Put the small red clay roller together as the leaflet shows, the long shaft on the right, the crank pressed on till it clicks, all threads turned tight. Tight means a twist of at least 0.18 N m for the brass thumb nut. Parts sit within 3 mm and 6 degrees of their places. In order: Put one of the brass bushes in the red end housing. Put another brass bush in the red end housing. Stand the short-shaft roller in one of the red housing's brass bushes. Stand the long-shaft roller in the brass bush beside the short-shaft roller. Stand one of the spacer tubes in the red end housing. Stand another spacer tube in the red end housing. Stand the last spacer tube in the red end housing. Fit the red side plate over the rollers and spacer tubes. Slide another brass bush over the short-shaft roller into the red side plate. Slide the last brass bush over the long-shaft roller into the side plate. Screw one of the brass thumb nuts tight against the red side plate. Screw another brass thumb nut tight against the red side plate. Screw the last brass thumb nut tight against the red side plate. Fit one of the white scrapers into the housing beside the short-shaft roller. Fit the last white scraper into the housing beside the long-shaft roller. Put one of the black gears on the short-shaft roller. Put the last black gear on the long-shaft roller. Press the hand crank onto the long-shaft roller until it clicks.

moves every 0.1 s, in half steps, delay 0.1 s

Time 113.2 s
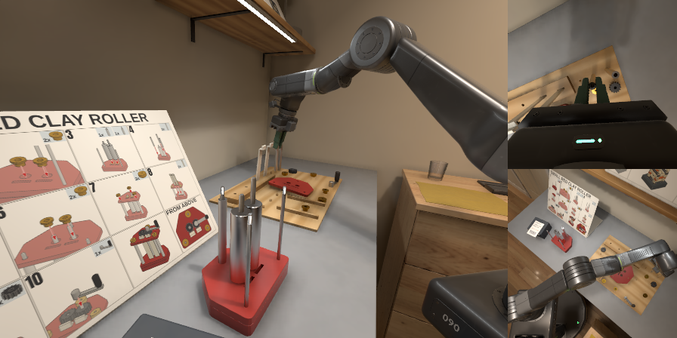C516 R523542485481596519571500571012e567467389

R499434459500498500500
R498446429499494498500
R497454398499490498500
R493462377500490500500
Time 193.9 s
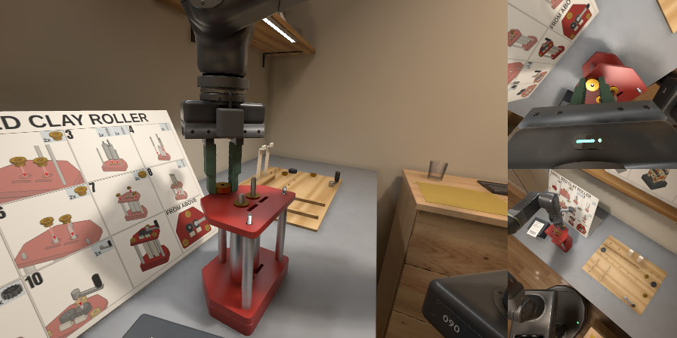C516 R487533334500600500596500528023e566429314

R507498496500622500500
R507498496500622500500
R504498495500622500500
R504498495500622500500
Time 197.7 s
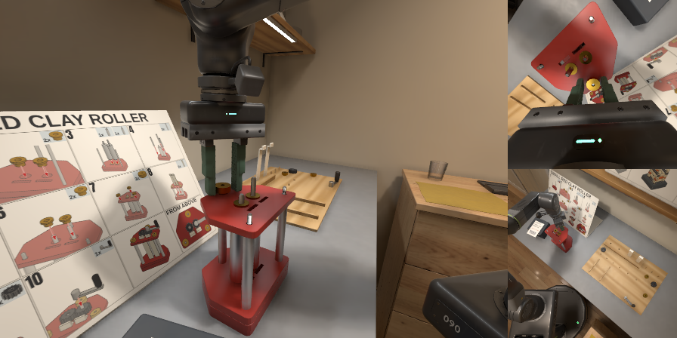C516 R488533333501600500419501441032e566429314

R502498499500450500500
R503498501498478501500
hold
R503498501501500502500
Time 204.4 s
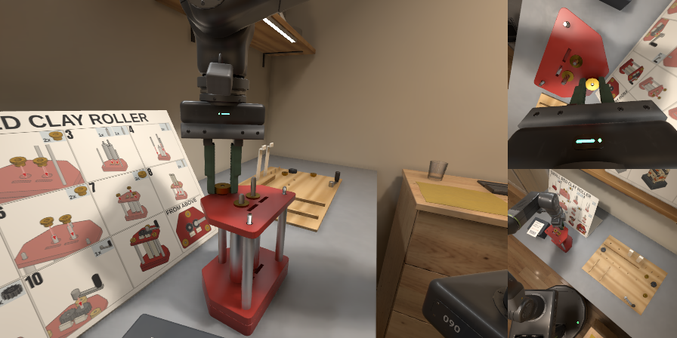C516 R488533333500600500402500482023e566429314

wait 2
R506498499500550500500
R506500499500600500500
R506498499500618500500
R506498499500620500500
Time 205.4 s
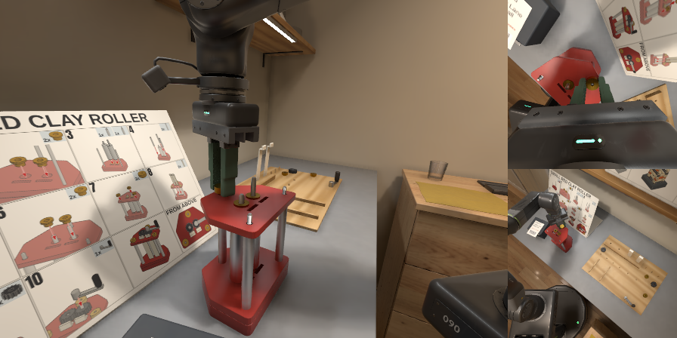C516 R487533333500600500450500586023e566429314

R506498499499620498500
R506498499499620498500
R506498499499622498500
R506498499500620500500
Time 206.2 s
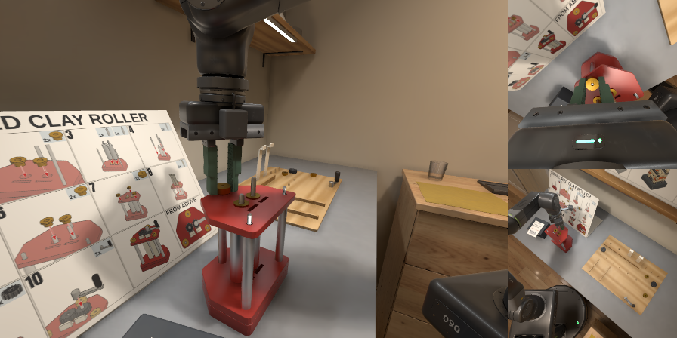C516 R487533334500600500590500544023e566429314

R505498497499552498500
R505498497499542498500
R505498497500526500500
hold
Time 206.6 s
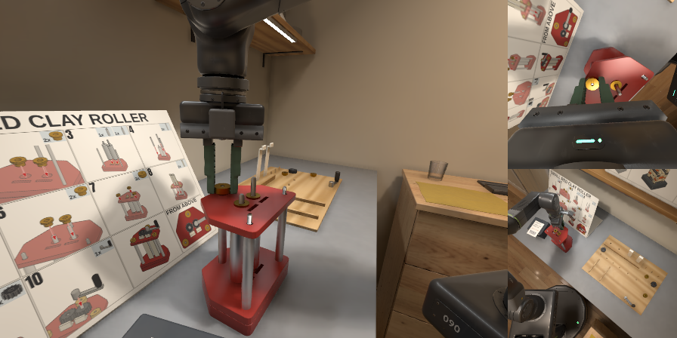C516 R488533334500600500600500506023e566429314

hold
R505498497500530500500
R505498497500556500500
R505498497500560500500
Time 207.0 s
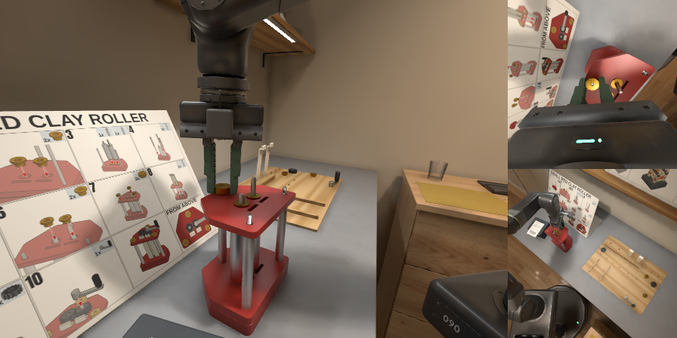C516 R488533334500600500600500496023e566429314

R505498497498552501500
R505498497497532499500
R506498499499514498500
hold
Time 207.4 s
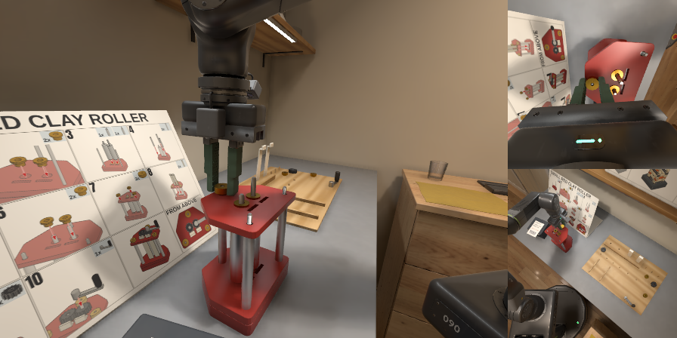C516 R488533334499600500593500464023e566429314

hold
R506498499500506500510
R506498499500506500509
hold
hold
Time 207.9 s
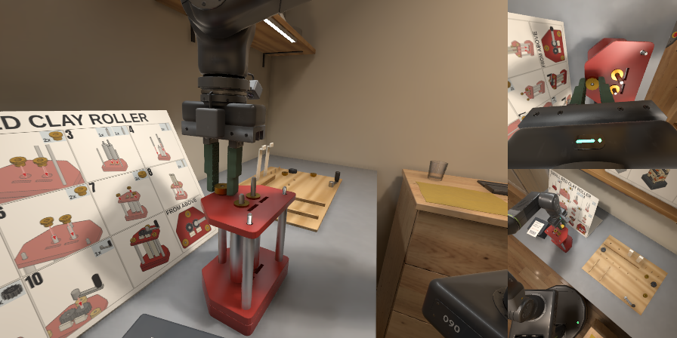C516 R488533333500600500593500463029e567429314

R502500499
hold
hold
R502498499
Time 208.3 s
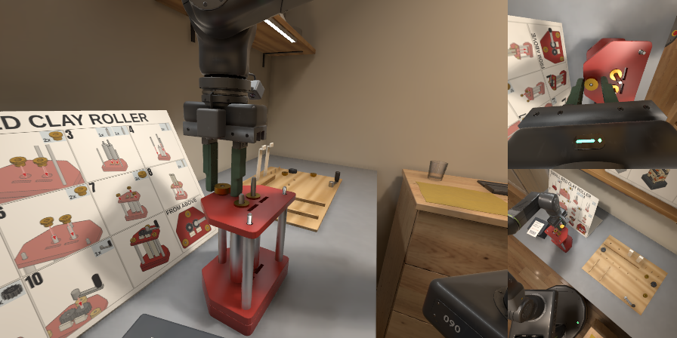C516 R488533333500600500592500461032e566429314

hold
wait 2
R503486501
R504474502
R507468512500496500500
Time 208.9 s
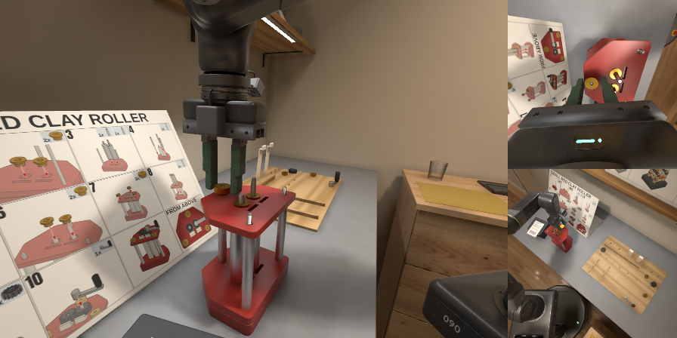C516 R488531334500600500592500461032e567428314

R511468526500492500500
R518478552500484500500
R527492575500478500500
R534506598500472500500
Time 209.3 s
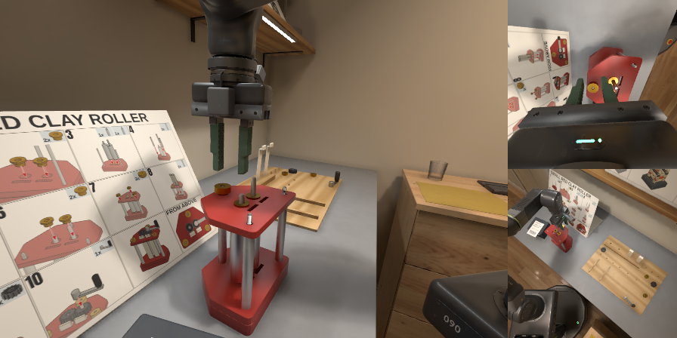C516 R491526342500600500595500469032e570427316

R538516614500468500506
R540522620502464499500
R540522620503464501500
R541522619503464501500
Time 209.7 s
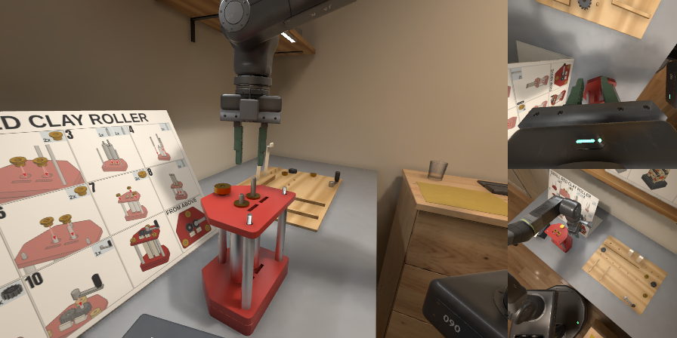C516 R498530366500600499600500493032e570428325

R542522621502466499500
R540522620500466500500
R540522620500464500500
R541522619503464501500
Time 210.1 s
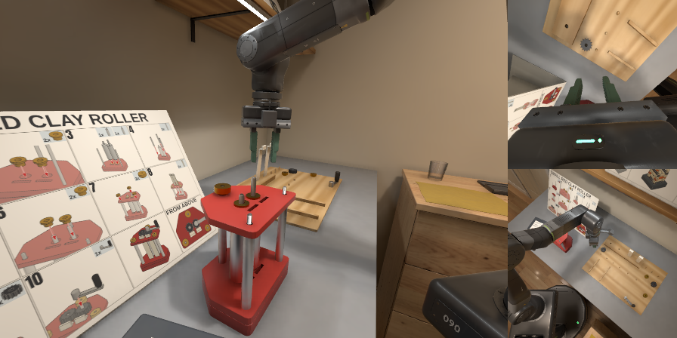C516 R506535392500600499598500519038e568431337

R541522619503464501500
R540520620502464499500
R540522620502466499500
R540522620503466501500
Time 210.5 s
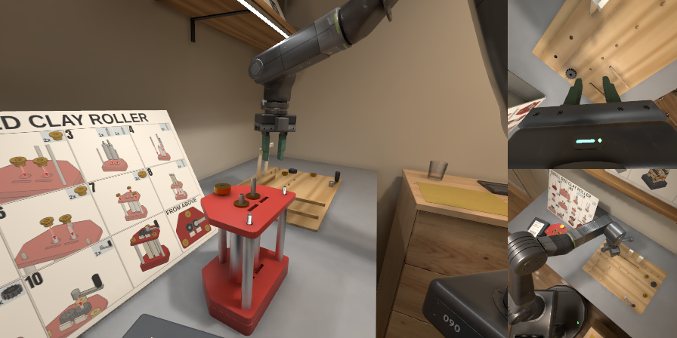C516 R515540419500600499590500544038e565438352

R540520620501464502500
R540520620500464500500
R539522619502464499500
R539522619503466501500
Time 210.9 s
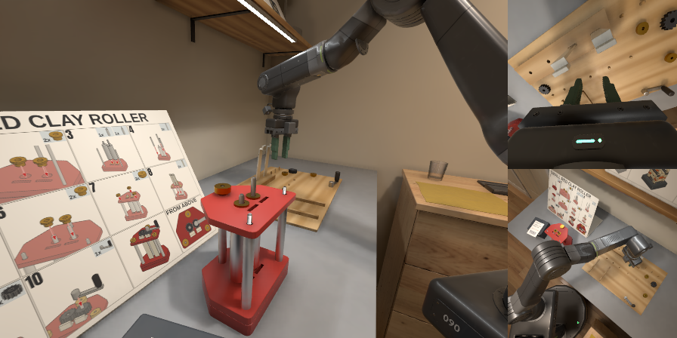C516 R523545445500600499575501566038e564448369

R539524616503466501500
R537530608502468499500
R529536594502472499500
R520544567501480502500
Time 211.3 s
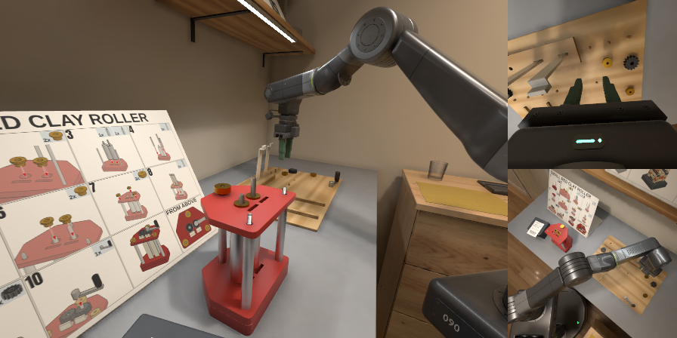C516 R530551470500600499556500583038e564464386

R513546539501488502500
R507534517
R502520503502498499500
R501508497
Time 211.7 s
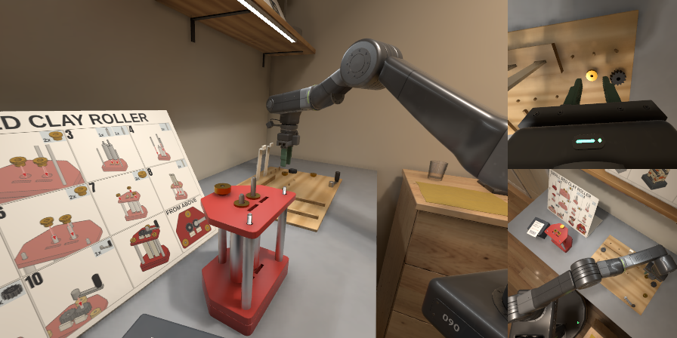C516 R533559478500600500550501587038e564476394

hold
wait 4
R498498497
hold
hold
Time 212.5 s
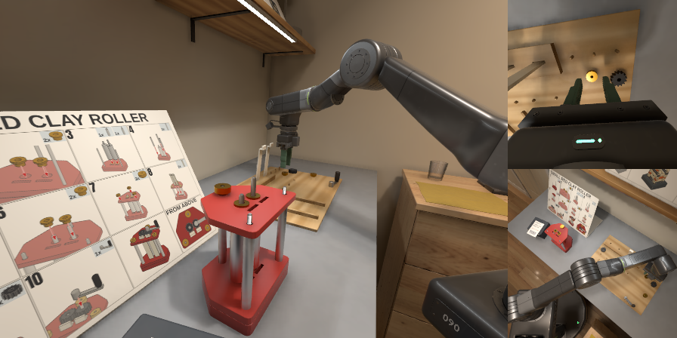C516 R532560478500600500549500587038e564476394

hold
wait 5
R503508498
R502518496
R502528496
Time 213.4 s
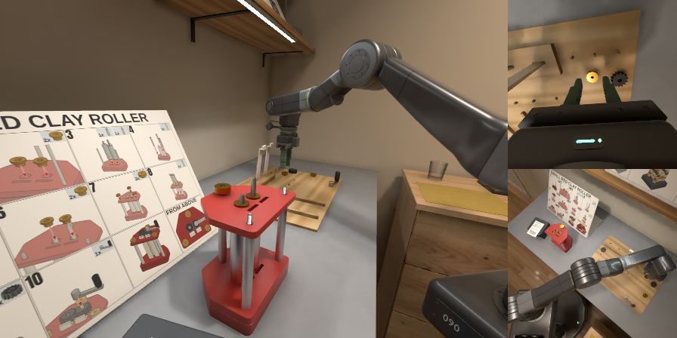C516 R533562477500600500549500587038e564476394

R501532497
R502528499
R502518499500500500462
R501510497
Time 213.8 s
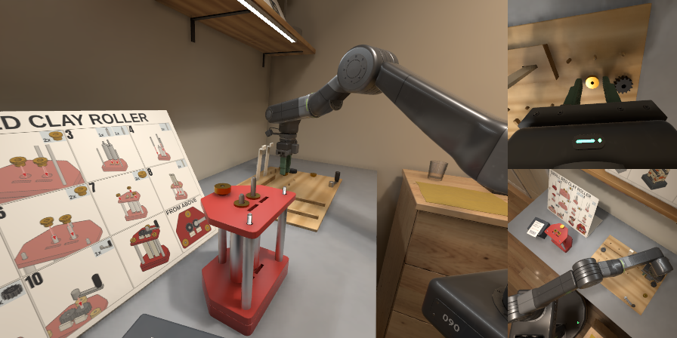C516 R533568477500600500549500587038e563478395

R501504497
hold
hold
hold
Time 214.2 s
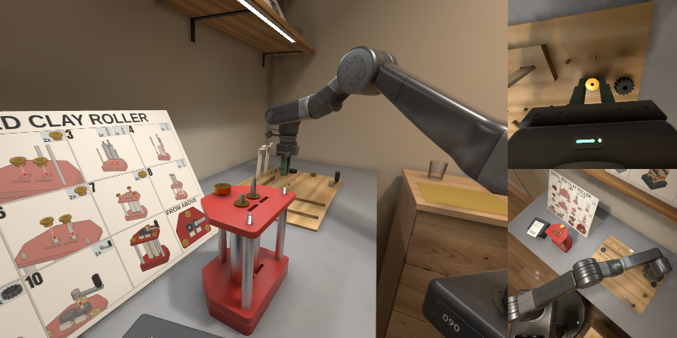C516 R533569477500600500549500587024e563479395

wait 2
R502486499
R501472497
R503456485501492502500
R503446466501480502500
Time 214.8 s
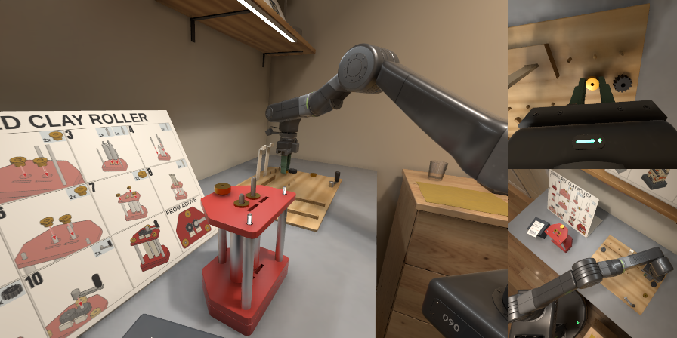C516 R533566477500600500549500587024e564478395

R502446439500462500500
R498454413499446498500
R491460392500434500500
R484462380500428500500
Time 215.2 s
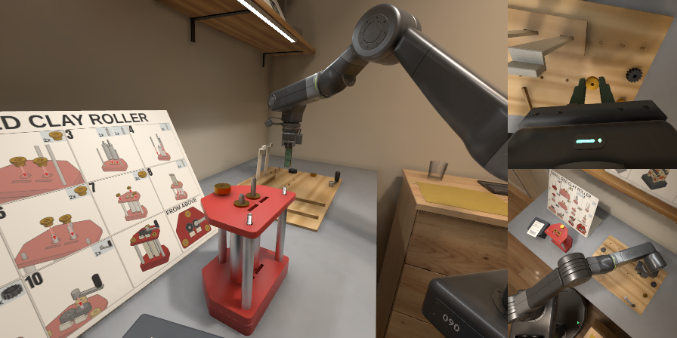C516 R532555462500600500519500598024e566463385

R482466377499424498500
R480468378499424498500
R479468376500424500500
R479468376500424500500
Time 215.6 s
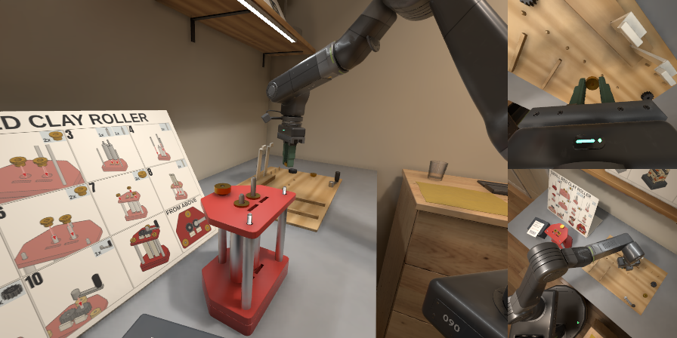C516 R528548436500600501463500593024e567446367

R477468377500426500500
R476468378497426499500
R477468377497424499500
R477468377500424500500
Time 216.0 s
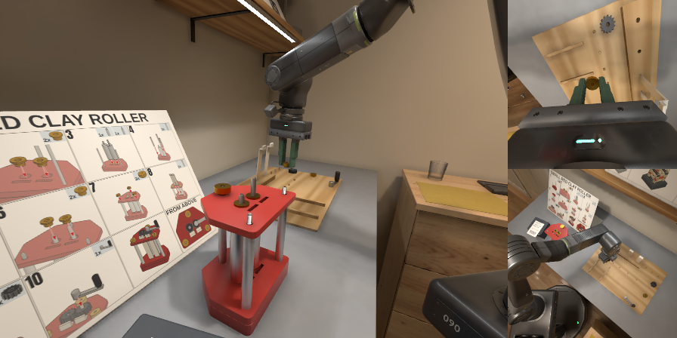C516 R523542410500600500419500559024e571434350

R476466378500424500500
R476466378498424501500
R474468379498424501500
R473466377500426500500
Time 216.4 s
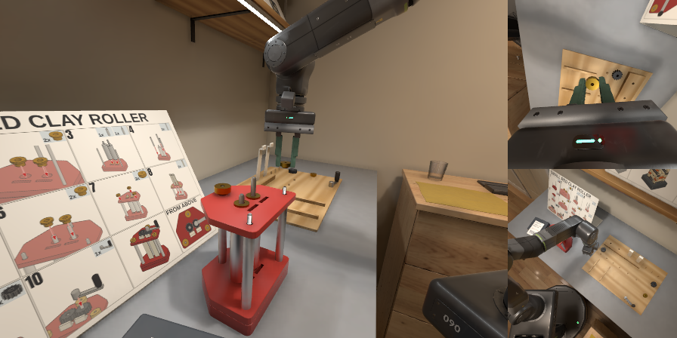C516 R518535384500600500400500506024e576427334

R473466377499426498500
R471466378497424499500
R469466379498424501500
R469466379498424501500
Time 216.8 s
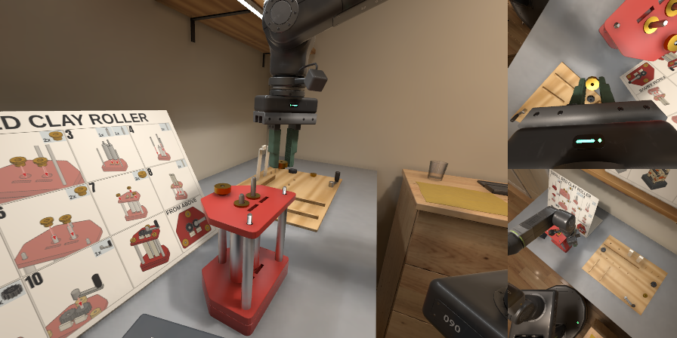C516 R512528358500600500413500451024e582423322

R469468379500424500500
R467470378500426500500
R463476380498426501500
R463486385497430499500
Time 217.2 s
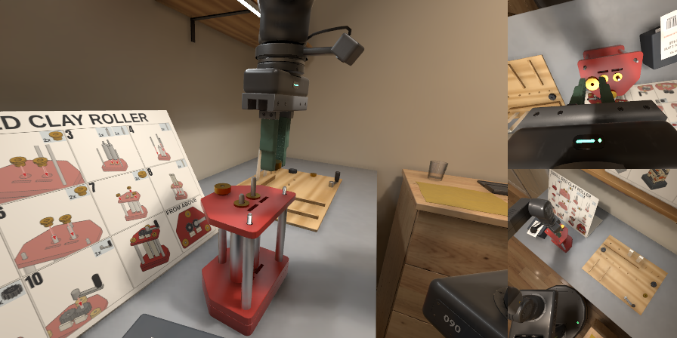C516 R506522332500600501452501412024e586421313

R467500403497440499500
R473512425498454501500
R484524456498472501500
R492530479498488501500
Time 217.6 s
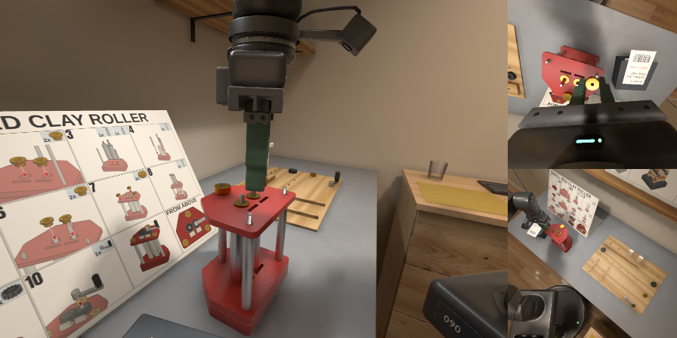C516 R499523313500600500491500400024e583422308

R499526494500496500500
R500518500
hold
hold
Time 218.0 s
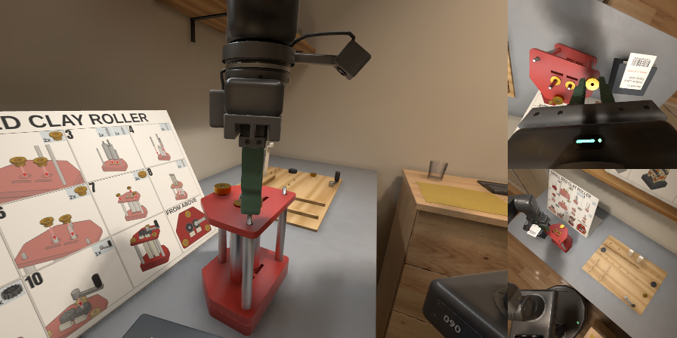C516 R499528311500600500495500400024e579423307

R502498499
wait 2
R501500502
R499502503498502501500
R499508503
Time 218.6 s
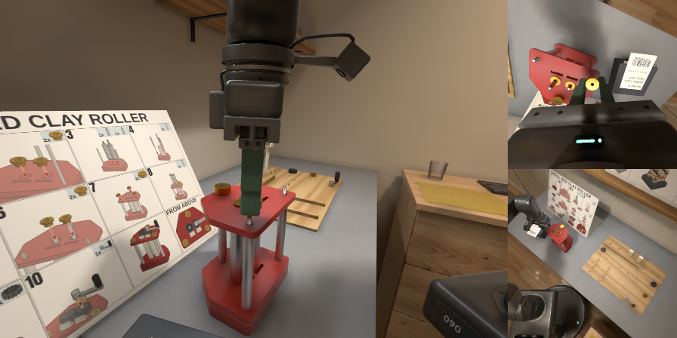C516 R499528311500600500495500400024e579424307

R501512502
R502516499
R502516499
hold
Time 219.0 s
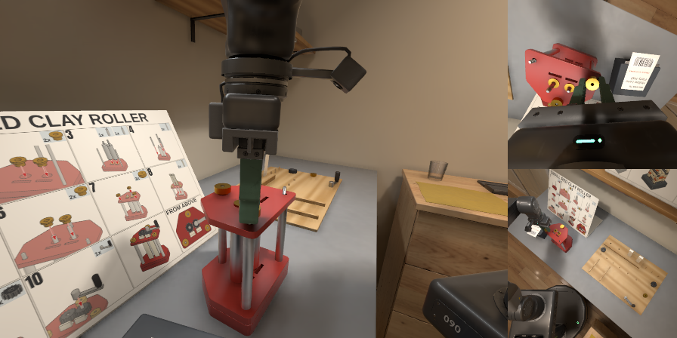C516 R498531312500600500494500400024e578424307

R502502499
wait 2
R502502499500550500500
R502502499500598500500
R502502499500618500500
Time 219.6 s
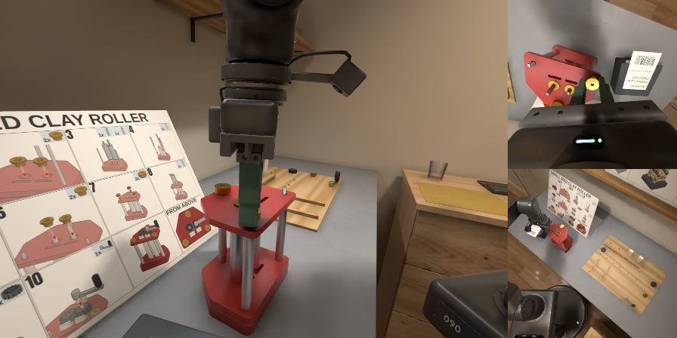C516 R498532312500600500480500402023e577424306

R502502499500620500500
R502502499500620500500
R502502499498620501500
R502502499498620501500
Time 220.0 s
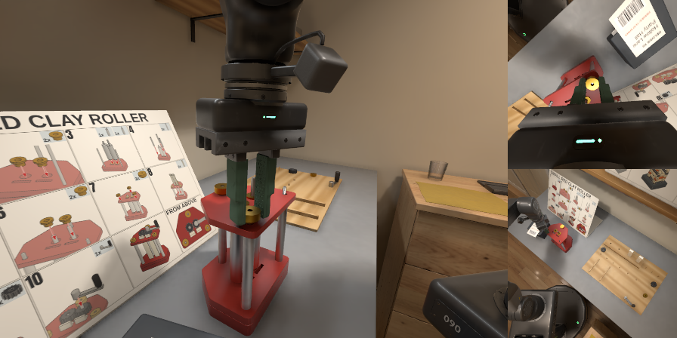C516 R498532312500600500412500452023e577424306

R502502499500620500500
R502502499500620500500
R502502499500620500500
R502502499500620500500
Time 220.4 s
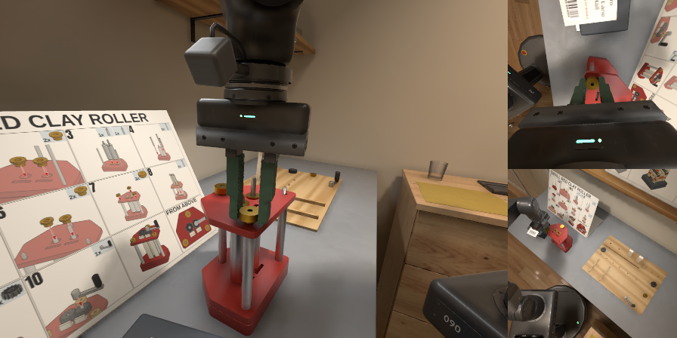C516 R498532312500600500407500537023e577424306

R502502499498620501500
R502502499498622501500
R502502499500622500500
R502502499500620500500
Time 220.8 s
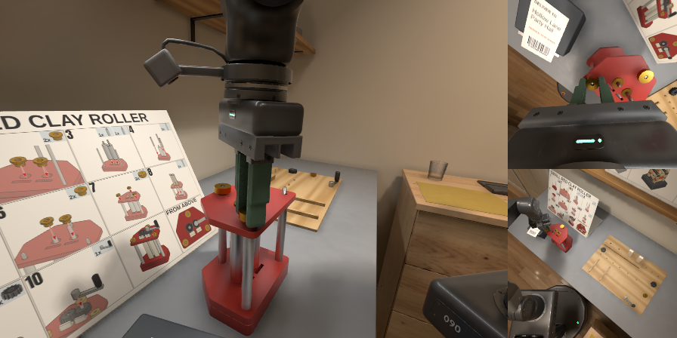C516 R498532312500600500470500595023e577424306

R502502499498620501500
R502502499498620501500
R502502499498620501500
R502502499498620501500
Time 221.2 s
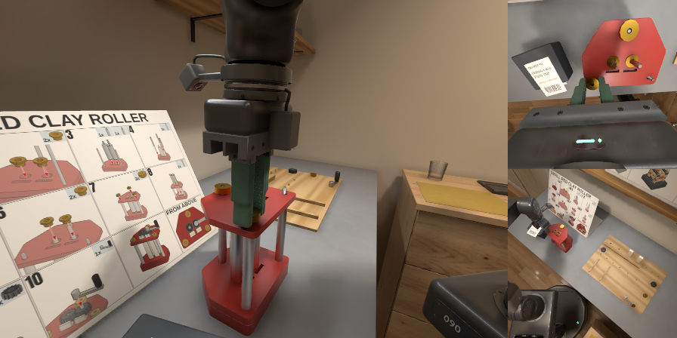C516 R498532312500600500555500584023e577424306

R502502499498620501500
R502502499498620501500
R502502499498622501500
R502502499498622501500
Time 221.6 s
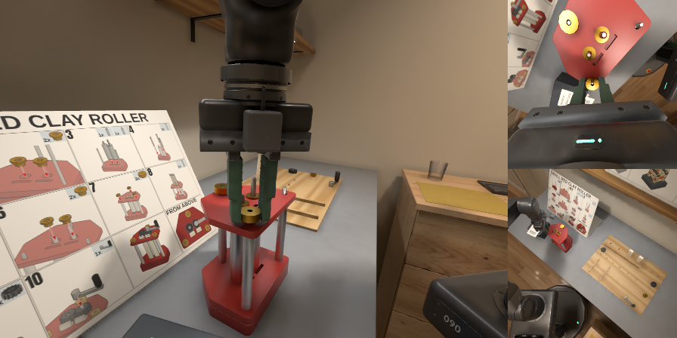C516 R498532312500600500599500511023e577424306

R502502499498620501500
R502502499500620500500
R502502499500614500510
R502502499498584501509
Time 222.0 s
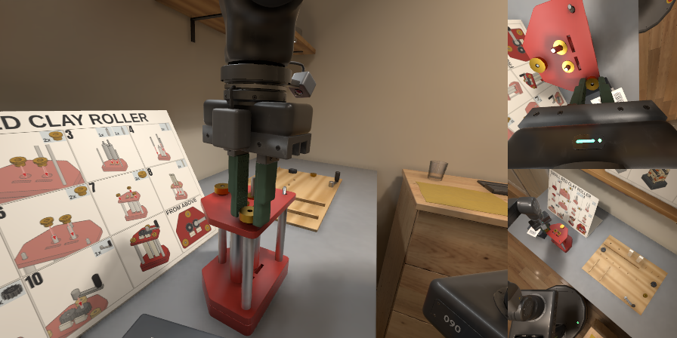C516 R498532312500600500571500430023e577424306

R502502499500552500500
R502500499500524500500
hold
hold
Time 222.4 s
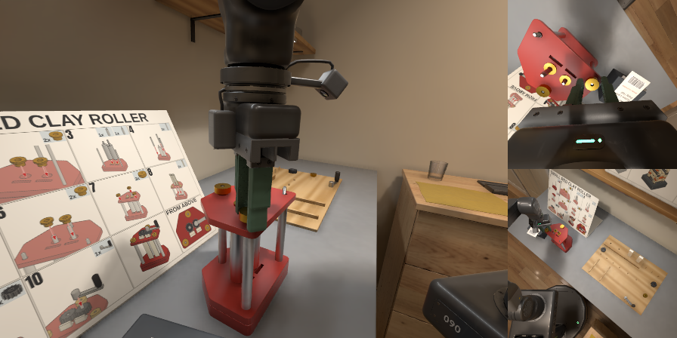C516 R498533311500600500535500406033e577424306

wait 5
R504500502
hold
hold
hold
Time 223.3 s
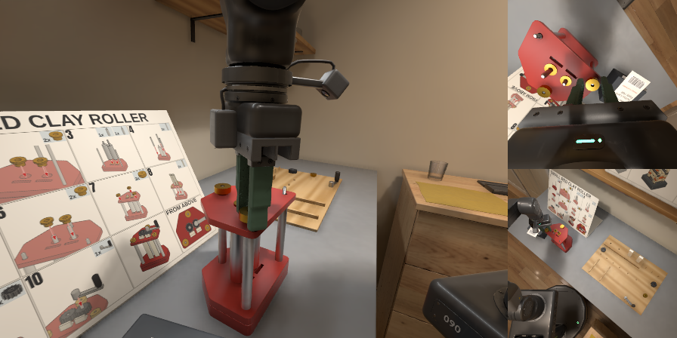C516 R499532312500600500535500406032e577424306

R502498499501452502500
R502498499501402502500
R503500501500380500500
R501500502502380499500
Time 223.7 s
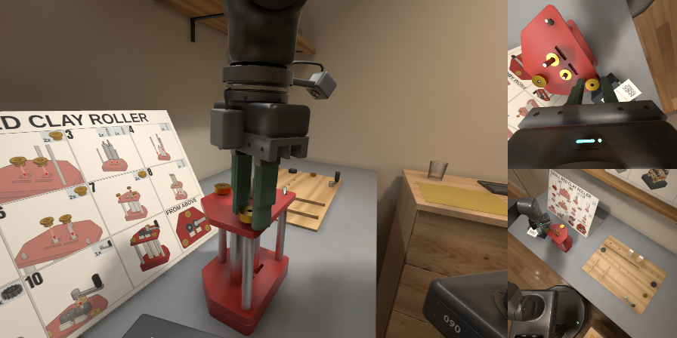C516 R499532312499600500565500424032e577424306

R501500502502380499500
R502498499500380500500
R502498499500380500500
R502498499500380500500
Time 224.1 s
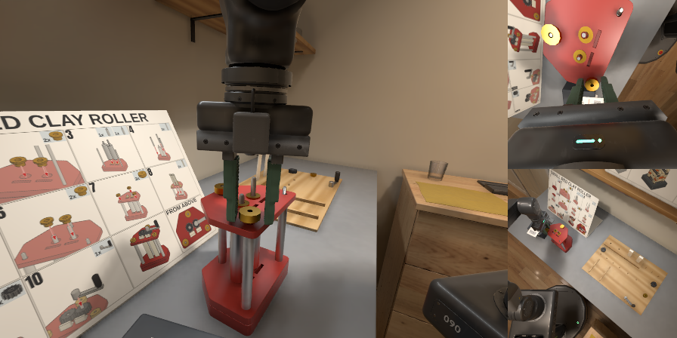C516 R499533312500600500600500503032e577424306

R503500501500378500500
R503500501500378500500
R503498501500380500500
R502498499500380500500
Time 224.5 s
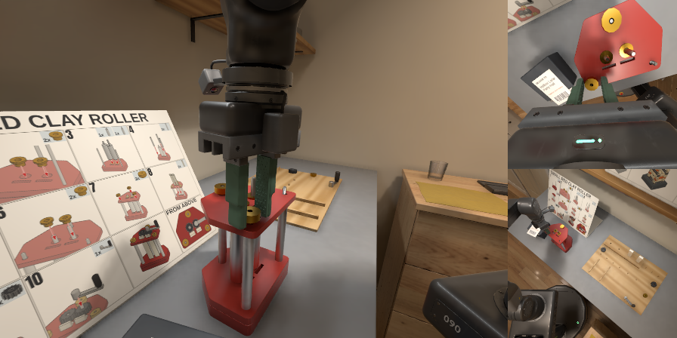C516 R499533312500600500559500580032e577424306

R500498500500380500500
R500500500503380501500
R503500501503380501500
R504498500500380500500
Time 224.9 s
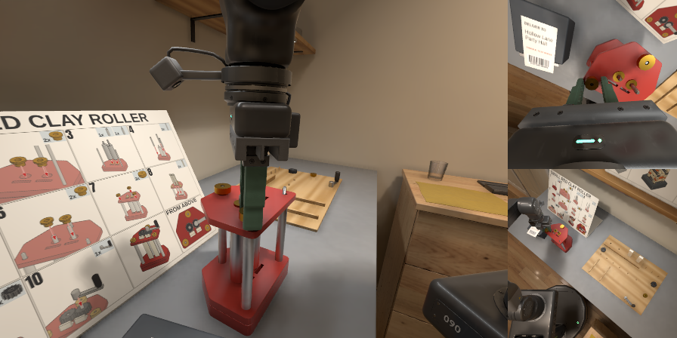C516 R498533312500600500475500597032e577424306

R503498501500380500500
R500498500500380500500
R502500499500378500500
R502500499500378500500
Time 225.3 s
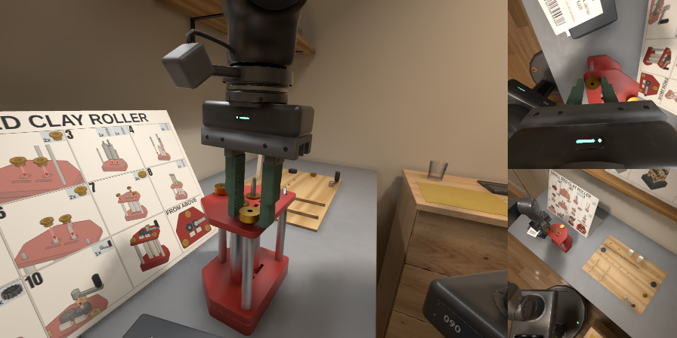C516 R499532312500600500409500541032e577424306

R503498501501380502500
R502498499501380502500
R502498499500380500500
R500500500500386500468
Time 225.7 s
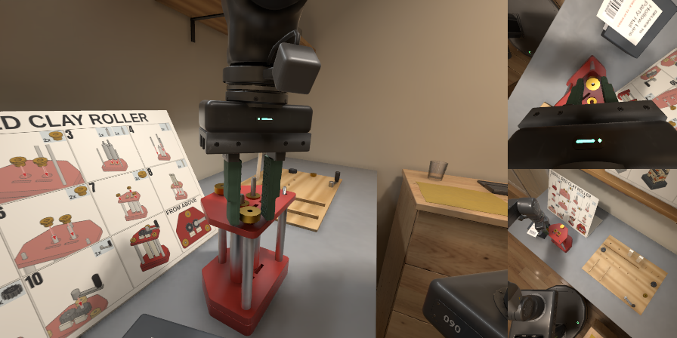C516 R499532312499600500411499454032e577424306

R501500502501416502500
R503498501501450502500
R503498501500478500500
hold
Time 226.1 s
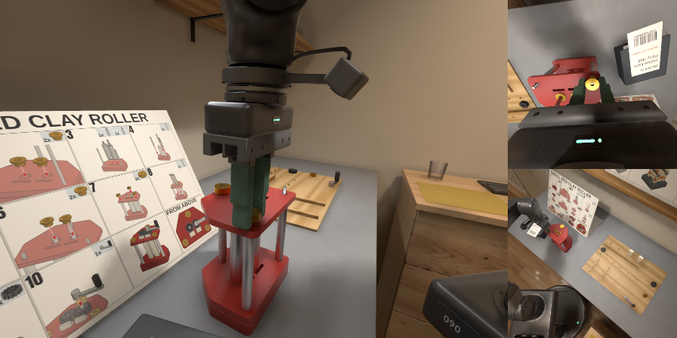C516 R498533312499600500456499410025e577424306

hold
hold
hold
R503498501500546500500
R503498501500592500500
